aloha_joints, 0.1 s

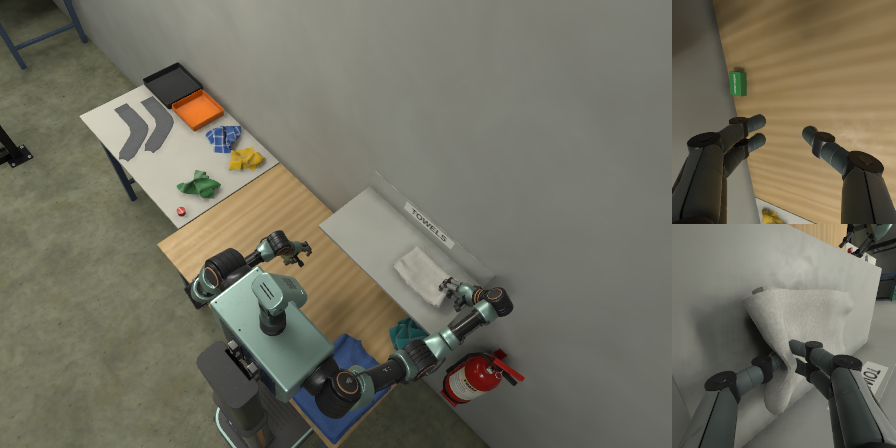R joints 58 16 51 52 -112 -85, 651 -234 444, 0 64 -77, 0 77 64, 3, tips 0 -8 142, 12 11 145, -12 13 146. L joints -16 20 130 19 -86 3, 413 269 262, 42 -7 -91, -89 16 -42, 40, tips 0 29 145, 12 -28 147, -12 -28 147. Torso joints 936. Base. Camera -178 -307 1944, 41 30 -86, 72 -69 10
[-0.283, 0.351, 2.262, 0.334, -1.502, 0.061, 0.32, 0.000, 0.029, 0.145, 0.012, -0.028, 0.147, -0.012, -0.028, 0.147, 1.008, 0.275, 0.897, 0.900, -1.950, -1.476, 0.02, 0.000, -0.008, 0.142, 0.012, 0.011, 0.145, -0.012, 0.013, 0.146, 0.936, 0.000, 0.000, 0.000]

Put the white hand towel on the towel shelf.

[-0.283, 0.350, 2.263, 0.334, -1.502, 0.060, 0.32, 0.000, 0.030, 0.146, 0.012, -0.028, 0.147, -0.012, -0.028, 0.147, 1.003, 0.284, 0.887, 0.902, -1.945, -1.491, 0.00, 0.000, 0.017, 0.127, 0.012, -0.011, 0.134, -0.012, -0.011, 0.134, 0.936, 0.000, 0.000, 0.000]
